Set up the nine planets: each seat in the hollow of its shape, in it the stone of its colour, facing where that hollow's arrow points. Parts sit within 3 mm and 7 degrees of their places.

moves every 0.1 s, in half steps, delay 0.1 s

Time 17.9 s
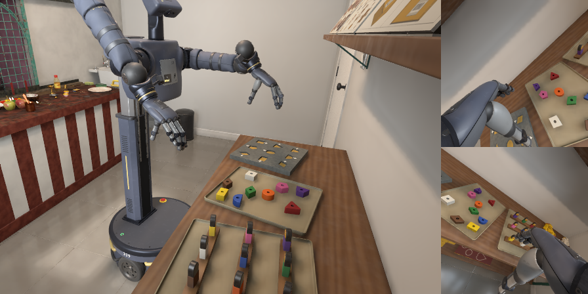C522 R465583458500600500591500458096t515488623i521606624m504606625r487607622l472604602e395477493 L548566525500600500409500542096t515512623i521394624m504394625r487393622l472396602e532539614

hold
B500500497
B500500490
B500500481
B500500471
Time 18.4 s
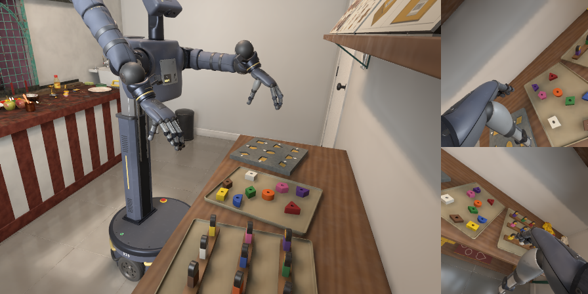C522 R461583457500600500589500455096t515488623i521606624m504606625r487607622l472604602e392477494 L546566522500600500411500545096t515512623i521394624m504394625r487393622l472396602e532539611

R496500498 L496500498 B500500462
B500500453
R497500499 B500500446
L499498498 B500500440
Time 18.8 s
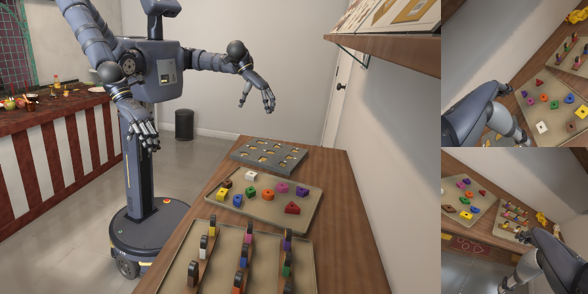C522 R443583453500600500583500445096t515488623i521606624m504606625r487607622l472604602e381477496 L536566507500600500416500555096t515512623i521394624m504394625r487393622l472396602e532539600

R498500501 B500500434
L497500500 B500500429
L497500500 B500500425
B500500422
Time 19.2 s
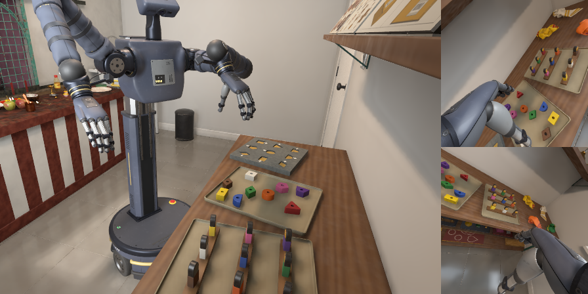C522 R410583451500600500570500429096t515488623i521606624m504606625r487607622l472604602e360477506 L512566484500600500430500571096t515512623i521394624m504394625r487393622l472396602e528539577

R499498502 B500500421
B500500420
B500500421
R499500502 B500500423
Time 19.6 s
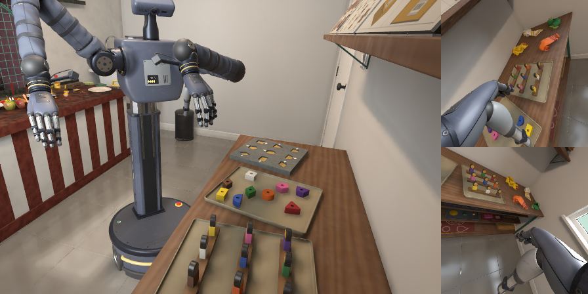C522 R368583458500600500548500412096t515488623i521606624m504606625r487607622l472604602e332477528 L476566463500600500452500588096t515512623i521394624m504394625r487393622l472396602e515539544

B500500427
B500500431
B500500436
R502498501 B500500442
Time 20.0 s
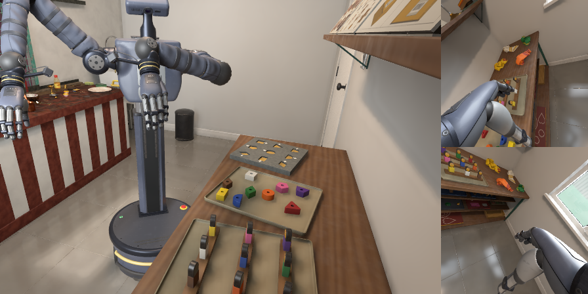C522 R338583472500600500528500404096t515488623i521606624m504606625r487607622l472604602e318477548 L444566454500600500472500596096t515512623i521394624m504394625r487393622l472396602e499539525

B500500450
R502500498 L504500501 B500500458
R504500499 B500500467
B500500475
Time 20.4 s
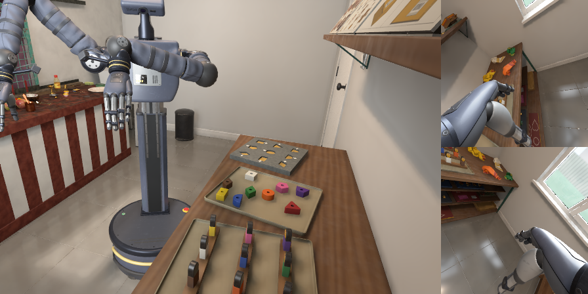C522 R321583484500600500515500401096t515488623i521606624m504606625r487607622l472604602e311477561 L424566451500600500485500599096t515512623i521394624m504394625r487393622l472396602e488539515

B500500485
R502498498 L504500500 B501500494
B506500499
R502500498 B517500501
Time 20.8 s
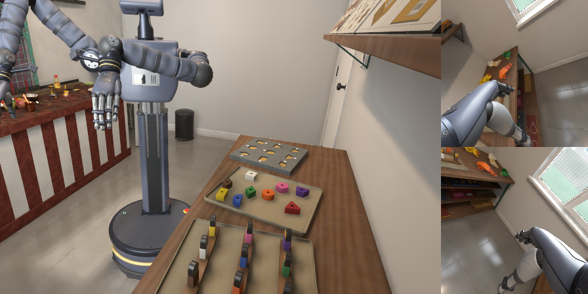C522 R318583486500600500512500401096t515488623i521606624m504606625r487607622l472604602e310477563 L420565451500600500488500599096t515512623i521394624m504394625r487393622l472396602e486539512

R502502496 B529500501
B540500501
B550500501
B557500501
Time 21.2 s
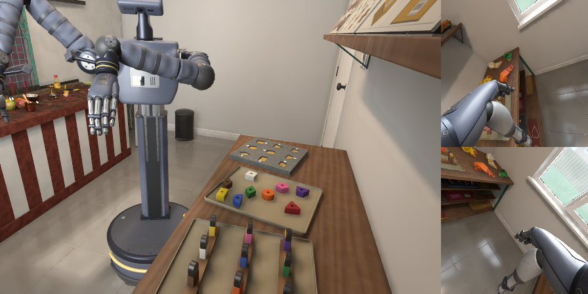C522 R321583469500600500513500401096t515488623i521606624m504606625r487607622l472604602e312477546 L422566434500600500487500599096t515512623i521394624m504394625r487393622l472396602e488539495

B561500500
B563500500
B562500501
B559500501
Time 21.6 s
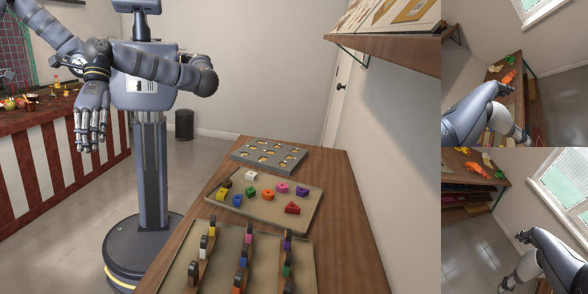C522 R324583445500600500513500401096t515488623i521606624m504606625r487607622l472604602e315477526 L425566410500600500487500599096t515512623i521394624m504394625r487393622l472396602e491539475

B554500501
B547500500
B537500500
B526500500
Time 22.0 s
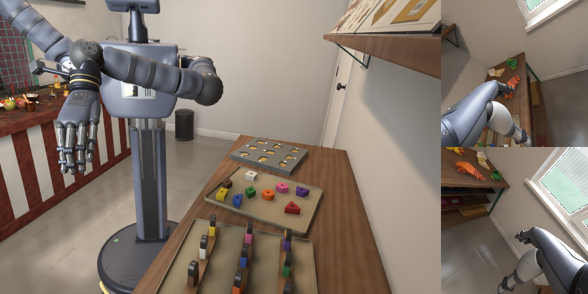C522 R327584421500600500513500401096t515488623i521606624m504606625r487607622l472604602e318477502 L429566387500600500487500599096t515512623i521394624m504394625r487393622l472396602e494539451

B514500500
B504500503
B499500511
B499500522
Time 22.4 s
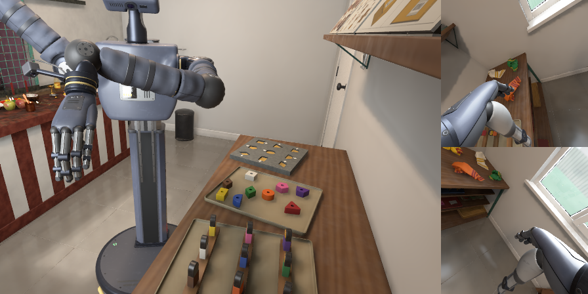C522 R329583416500600500514500401096t515488623i521606624m504606625r487607622l472604602e320477493 L431566382500600500486500599096t515512623i521394624m504394625r487393622l472396602e496539445

L504500500 B500500534
R505502494 B500500544
L506502497 B500500554
R504498501 B500500561
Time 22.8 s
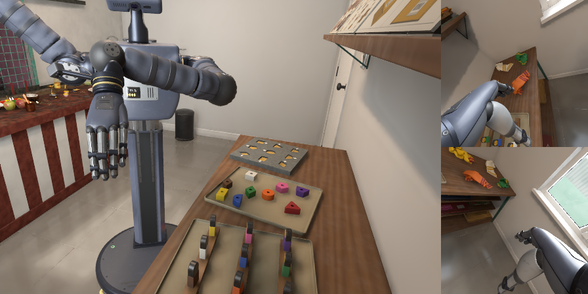C522 R346584404500600500527500404096t515488623i521606624m504606625r487607622l472604602e326477480 L451566384500600500473500596096t515512623i521394624m504394625r487393622l472396602e508539455

B500500567
B500500572
L502500501 B500500576
R503500499 B500500577
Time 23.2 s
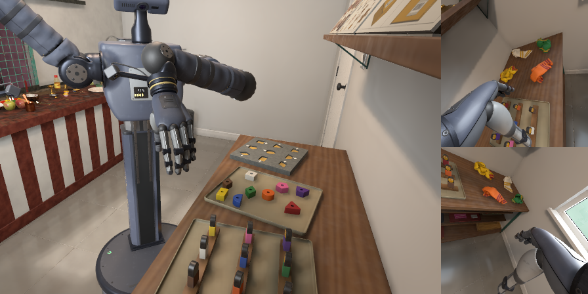C522 R377583390500600500547500412096t515488623i521606624m504606625r487607622l472604602e341477459 L484566394500600500453500588096t515512623i521394624m504394625r487393622l472396602e524539475

L502500501 B500500576
B500500573
B500500569
R497500501 B500500563
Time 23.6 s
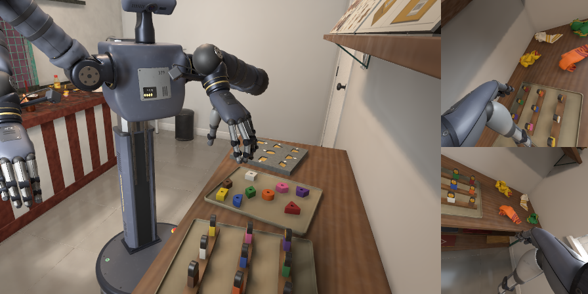C522 R411583382500600500566500425096t515488623i521606624m504606625r487607622l472604602e361477442 L515566410500600500434500575096t515512623i521394624m504394625r487393622l472396602e535539498

B500500556
B500500547
B500500538
R497498500 L496500499 B500500527
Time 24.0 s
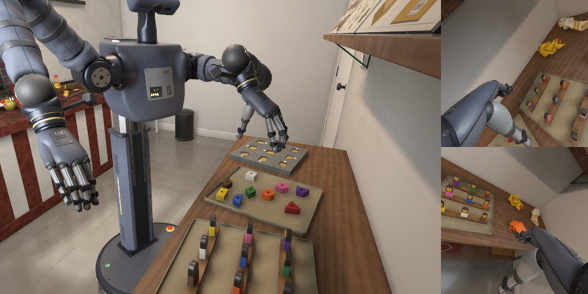C522 R434583382500600500576500435096t515488623i521606624m504606625r487607622l472604602e376477433 L533566425500600500424500565096t515512623i521394624m504394625r487393622l472396602e539539515

B500500515
R494500500 L497498497
L497498497
hold
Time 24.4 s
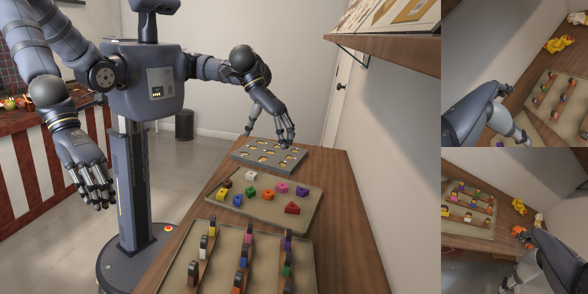C522 R438583382500600500578500438096t515488623i521606624m504606625r487607622l472604602e378477432 L535566428500600500422500562096t515512623i521394624m504394625r487393622l472396602e540539518

hold
hold
hold
E514501
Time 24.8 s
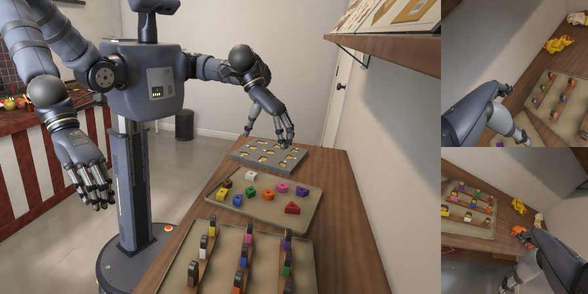C522 R438583382500600500578500437096t515488623i521606624m504606625r487607622l472604602e378477432 L535566428500600500422500562096t515512623i521394624m504394625r487393622l472396602e539539518

E541502
E575503
E604505
E622505
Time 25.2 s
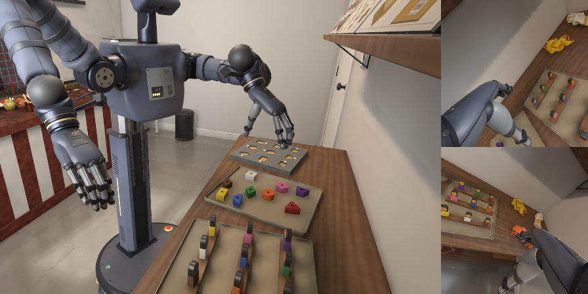C522 R437583382500600500578500437096t515488623i521606624m504606625r487607622l472604602e378477432 L535566427500600500422500563096t515512623i521394624m504394625r487393622l472396602e539539518

E623506
E607505
E577504
hold
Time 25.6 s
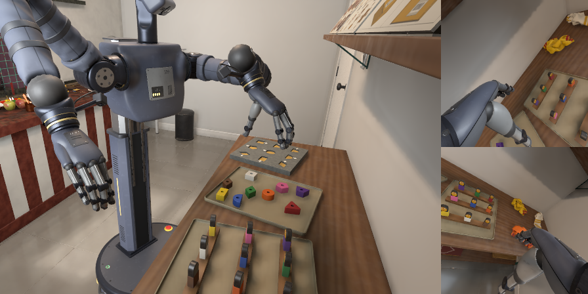C522 R437583382500600500578500437096t515488623i521606624m504606625r487607622l472604602e378477432 L535566427500600500422500563096t515512623i521394624m504394625r487393622l472396602e539539518

hold
hold
hold
hold
hold
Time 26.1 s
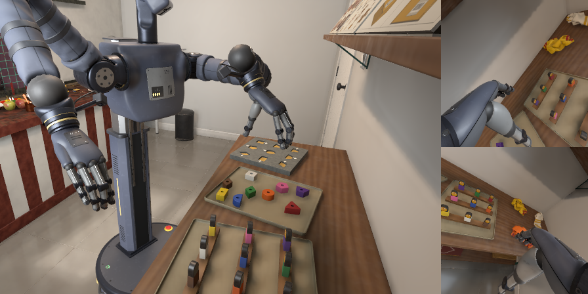C522 R437583382500600500578500437096t515488623i521606624m504606625r487607622l472604602e378477432 L535566427500600500422500562096t515512623i521394624m504394625r487393622l472396602e539539518

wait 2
Li501500500r500507501l500501500
Li502500500m501500500r500533498l502518507
Lm502500500r502561474l505549500
Li502500500r502555453l507562474
Lr504531452l505544455
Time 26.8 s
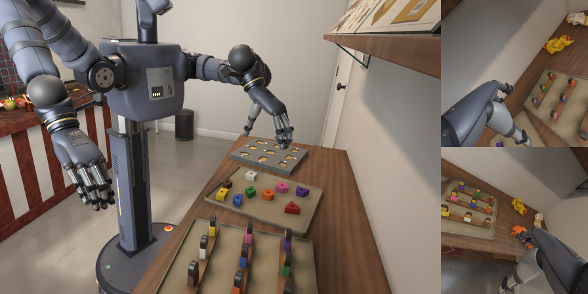C522 R437583382500600500578500437096t515488623i521606624m504606625r487607622l472604602e378477432 L535566427500600500422500562096t515512623i523395624m506394625r489453597l475446602e539539518

Lr502507473l503515461
Ll501500480
Lr500500494
L504500504t500493501i500510501m500507500l501500496
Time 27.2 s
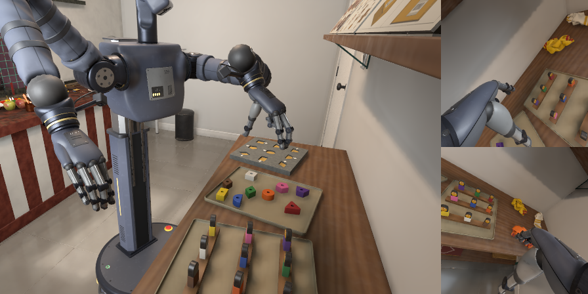C522 R437583382500600500578500437096t515488623i521606624m504606625r487607622l472604602e378477432 L535566427500600500422500562096t515512623i524395624m506394625r490460570l479461562e539539518

L511500513500498500500t500488501i500515501m500512500l500500498
L522500528500494500500t500488501i500513500m500512500
L539500547500490500500t500489500i500504500m500511500
L553500564500488500500t500495500i500503500m500505500
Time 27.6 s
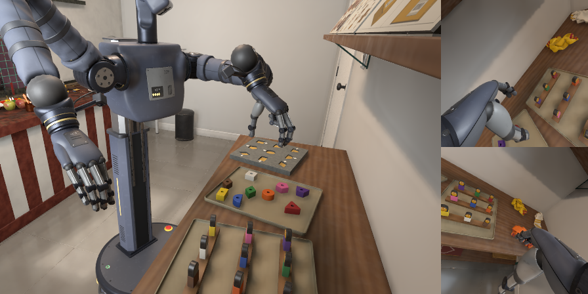C522 R437583382500600500578500437096t515488623i521606624m504606625r487607622l472604602e378477432 L540566433500600500419500559075t515499624i524410625m506407625r490460566l479461560e543540523

L563498573500486500500t500498500i500501500m501500500
L567500577500484500500t500495500i500505500m500502500r500499499e537502571
L568500579500484500500t500498500i500501500r500499500
L568502579502484500500t500495500i500502500m500503500
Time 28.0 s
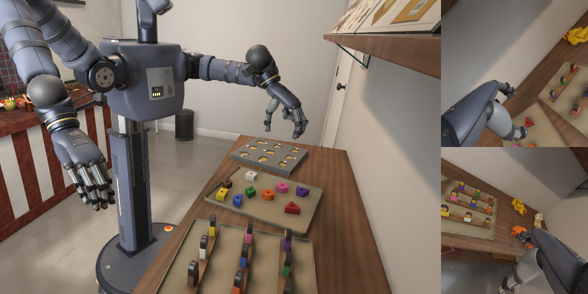C522 R438583382500600500578500437096t515488623i521606624m504606625r487607622l472604602e378477432 L554566450501600499413501549067t515494624i524413625m506411625r490460566l479461560e551541538

L566510579502484502500t500501500i500499500
L565522577500484500500
L561538573500486500500
L557550568502488500500e511520571
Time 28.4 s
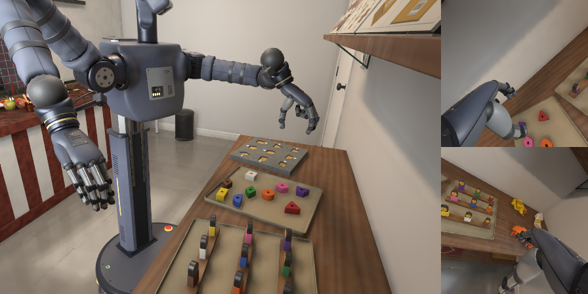C522 R437583382500600500578500437096t515488623i521606624m504606625r487607622l472604602e378477432 L567569465500600499408501540067t515494624i524412625m506412625r490459566l479461560e555544550

L555556564502488500500
L555558564500486500500
L555560564500486500500
L553562564500488500500
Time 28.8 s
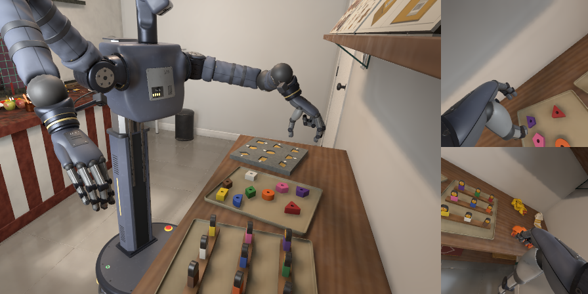C522 R437583382500600500578500437096t515488623i521606624m504606625r487607622l472604602e378477432 L579582480500600500405500531068t515494624i524412625m506412625r490459566l479461560e556550565

L552564560500488500500
L543566549500490500500
L530570534500492500500e494516528
L517572519
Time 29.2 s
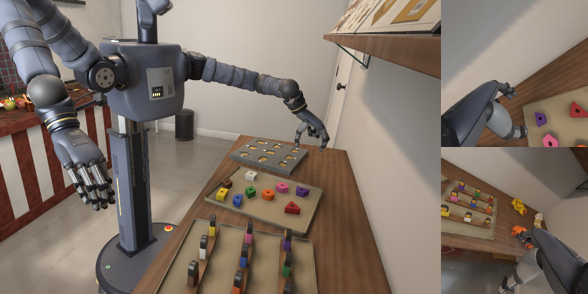C522 R438583382500600500578500437096t515488623i521606624m504606625r487607622l472604602e378477432 L590599492499600500402499522068t515494624i524412625m506412625r490459566l479461560e555556578

L505572508
L500572502
L500570500
L500572500
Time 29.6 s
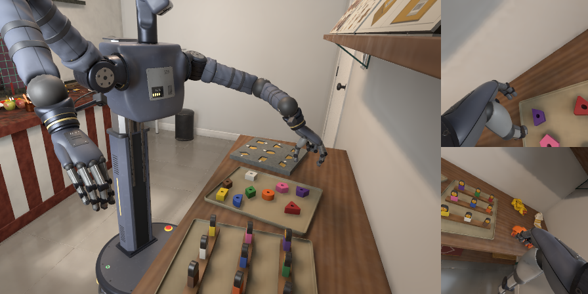C522 R437583382500600500578500437096t515488623i521606624m504606625r487607622l472604602e378477432 L591614494500600500402500522068t515495624i524412625m506412625r490459566l479461560e553562579

L498572500
L500568500
L500562500e493520491
L500550500e495514492
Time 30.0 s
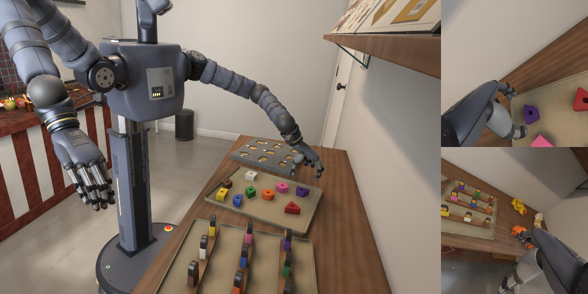C522 R438583382500600500578500437096t515488623i521606624m504606625r487607622l472604602e378477432 L591630493499600500402499522068t515495624i524412625m506412625r490459566l479461560e551568578

L500532500e496510496
L500514500
L500504500
hold
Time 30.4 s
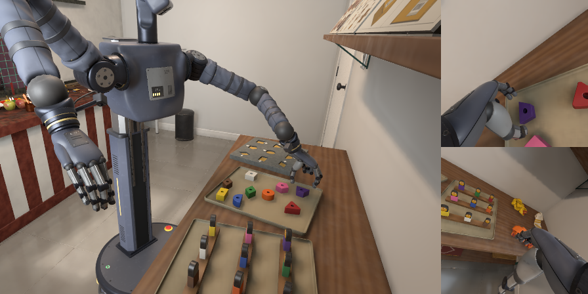C522 R438583382500600500578500437096t515488623i521606624m504606625r487607622l472604602e378477432 L591634493500600500402500522068t515495624i524412625m506412625r490459566l479461560e551570577

hold
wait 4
L500506500t500495500i500505500m500505500
L498514498
L498520496t500495500i500505500m500505500
